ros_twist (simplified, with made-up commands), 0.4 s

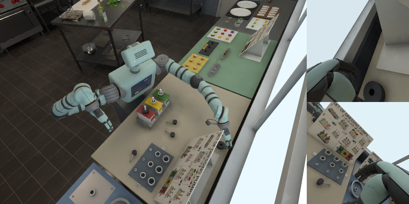R 337 -377 300, 0 0 -100, 100 -2 0, 57, tips 12 5 104, 20 74 105, 5 74 105. L 756 104 58, 0 0 -100, -96 29 0, 65, tips 13 0 105, 20 -79 106, 5 -78 105. Base. Camera 866 -466 1019, -51 38 -77, 66 75 -7

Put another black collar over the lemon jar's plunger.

right_twist: {linear: {x: 0.000, y: 0.000, z: 0.000}, angular: {x: 0.00, y: 0.00, z: 0.00}}
right_gripper: {position: 0.057}
right_thumb: {thumb_x: 0.000, thumb_y: 0.000, thumb_z: 0.000}
right_index: {index_x: 0.000, index_y: 0.000, index_z: 0.000}
right_middle: {middle_x: 0.000, middle_y: 0.000, middle_z: 0.000}
left_twist: {linear: {x: -0.002, y: 0.002, z: -0.086}, angular: {x: -0.02, y: 0.00, z: -0.02}}
left_gripper: {position: 0.053}
left_thumb: {thumb_x: 0.000, thumb_y: -0.011, thumb_z: 0.000}
left_index: {index_x: 0.000, index_y: 0.006, index_z: 0.000}
left_middle: {middle_x: 0.000, middle_y: 0.005, middle_z: 0.000}
cmd_vel: {linear: {x: 0.000, y: 0.000}, angular: {z: 0.000}}
